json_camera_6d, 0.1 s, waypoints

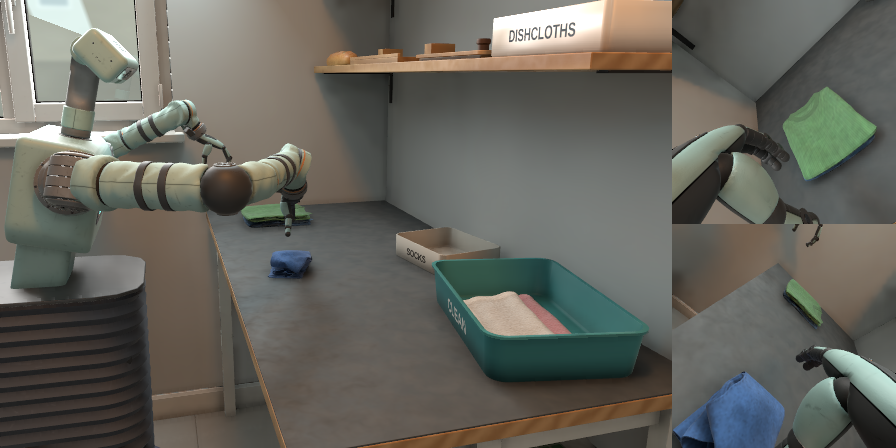R -114 16 1465, 0 97 24, -6 -24 97, 81, tips 13 -31 89, 18 110 90, 3 111 91. L -382 -178 1938, 0 97 24, -89 11 -45, 56, tips 12 -5 105, 18 -74 105, 4 -74 105. Base. Camera 1272, 0 -97 -24
{"right": {"position": [-0.114, 0.016, 1.465], "rotation": [-0.998, 0.012, -0.060, -0.061, -0.242, 0.968], "gripper": 0.081, "thumb": [0.013, -0.031, 0.089], "index": [0.018, 0.110, 0.090], "middle": [0.003, 0.111, 0.091]}, "left": {"position": [-0.382, -0.178, 1.938], "rotation": [0.459, 0.212, -0.863, -0.888, 0.112, -0.445], "gripper": 0.056, "thumb": [0.012, -0.005, 0.105], "index": [0.018, -0.074, 0.105], "middle": [0.004, -0.074, 0.105]}, "base": [0.000, 0.000, 0.000]}

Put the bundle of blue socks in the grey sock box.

{"right": {"position": [-0.112, 0.057, 1.484], "rotation": [-0.998, 0.020, -0.058, -0.061, -0.245, 0.968], "gripper": 0.081, "thumb": [0.013, -0.031, 0.089], "index": [0.018, 0.110, 0.090], "middle": [0.003, 0.110, 0.092]}, "left": {"position": [-0.382, -0.178, 1.938], "rotation": [0.459, 0.212, -0.863, -0.888, 0.112, -0.445], "gripper": 0.055, "thumb": [0.012, -0.005, 0.105], "index": [0.018, -0.074, 0.105], "middle": [0.004, -0.073, 0.105]}, "base": [0.000, 0.001, 0.001]}
